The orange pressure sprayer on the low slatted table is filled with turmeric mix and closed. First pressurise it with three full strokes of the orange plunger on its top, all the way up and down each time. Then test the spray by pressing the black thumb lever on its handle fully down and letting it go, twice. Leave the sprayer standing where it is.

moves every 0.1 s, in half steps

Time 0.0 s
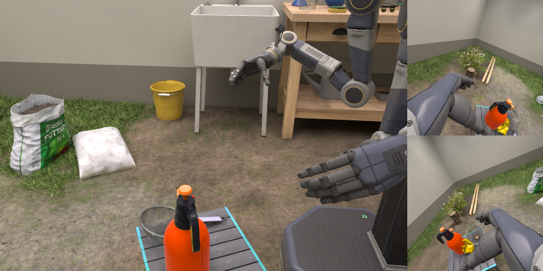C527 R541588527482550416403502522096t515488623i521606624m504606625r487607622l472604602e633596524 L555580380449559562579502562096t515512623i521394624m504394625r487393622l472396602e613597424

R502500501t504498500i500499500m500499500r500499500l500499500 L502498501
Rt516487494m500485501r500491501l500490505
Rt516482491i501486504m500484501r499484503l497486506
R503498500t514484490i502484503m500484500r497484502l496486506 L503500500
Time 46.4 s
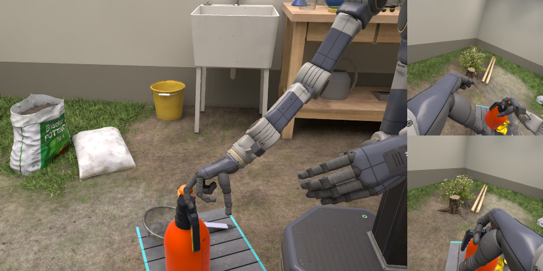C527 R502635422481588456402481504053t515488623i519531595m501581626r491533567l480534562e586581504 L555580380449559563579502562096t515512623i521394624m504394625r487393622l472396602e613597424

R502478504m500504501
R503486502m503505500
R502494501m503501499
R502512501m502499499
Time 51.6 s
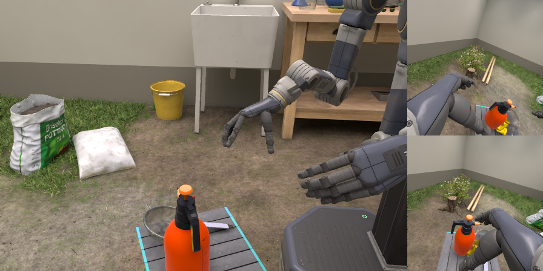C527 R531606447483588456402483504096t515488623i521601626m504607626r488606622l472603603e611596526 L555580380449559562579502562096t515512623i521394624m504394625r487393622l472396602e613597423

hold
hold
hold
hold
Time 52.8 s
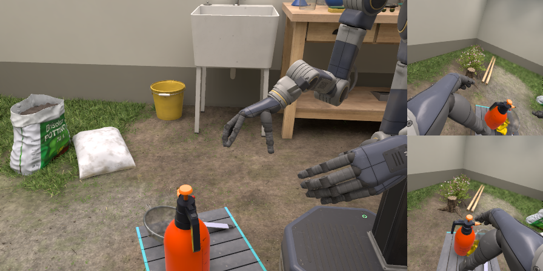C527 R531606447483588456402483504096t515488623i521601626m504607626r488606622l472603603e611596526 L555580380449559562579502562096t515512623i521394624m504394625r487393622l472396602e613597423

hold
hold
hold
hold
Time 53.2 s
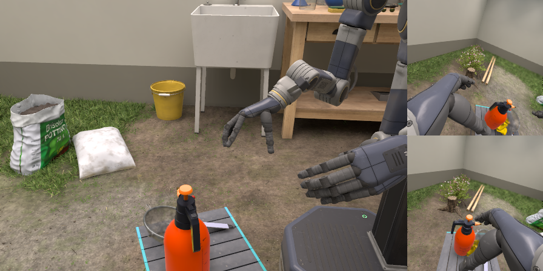C527 R531606447483588456402483504096t515488623i521601626m504607626r488606622l472603603e611596526 L555580380449559562579502562096t515512623i521394624m504394625r487393622l472396602e613597423

hold
hold
hold
hold
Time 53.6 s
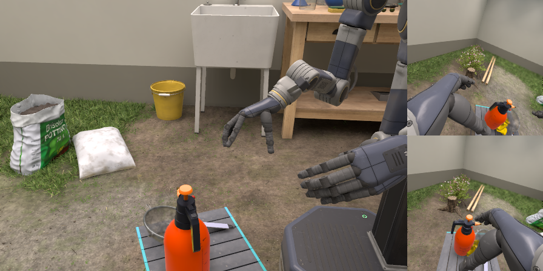C527 R531606447483588456402483504096t515488623i521601626m504607626r488606622l472603603e611596526 L555580380449559562579502562096t515512623i521394624m504394625r487393622l472396602e613597423

hold
hold
hold
hold
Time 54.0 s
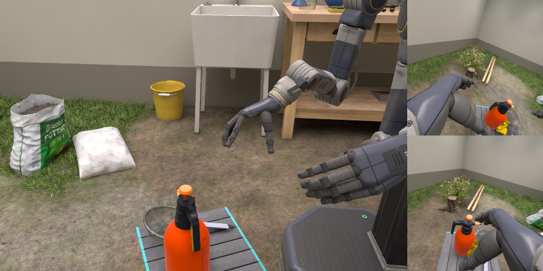C527 R531606447483588456402483504096t515488623i521601626m504607626r488606622l472603603e611596526 L555580380449559562579502562096t515512623i521394624m504394625r487393622l472396602e613597423

hold
hold
hold
hold
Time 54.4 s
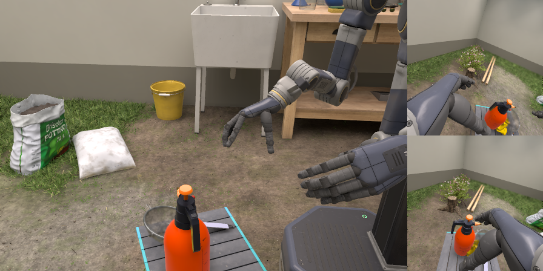C527 R531606447483588456402483504096t515488623i521601626m504607626r488606622l472603603e611596526 L555580380449559562579502562096t515512623i521394624m504394625r487393622l472396602e613597423

hold
hold
hold
hold
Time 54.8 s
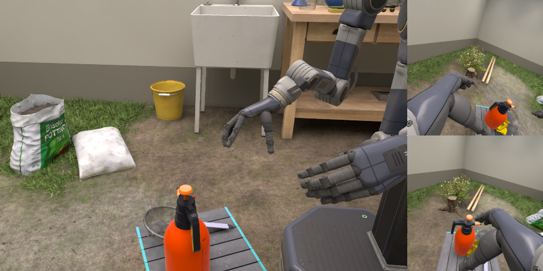C527 R531606447483588456402483504096t515488623i521601626m504607626r488606622l472603603e611596526 L555580380449559562579502562096t515512623i521394624m504394625r487393622l472396602e613597423

done
